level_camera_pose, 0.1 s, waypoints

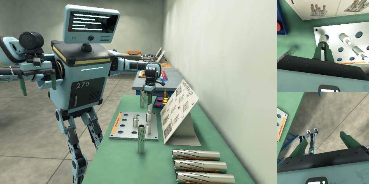R -428 226 747, 1 100 0, -69 1 -73, 110. L 86 423 1156, 0 100 1, -38 1 -93, 11. Base. Camera 542, 0 29 96, 100 -2 0
R393556437501600500431501427110 L521606539500600501462501407011 B500500500

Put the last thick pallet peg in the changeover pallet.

R393556437500600500432500427110 L519608536499600501462500408000
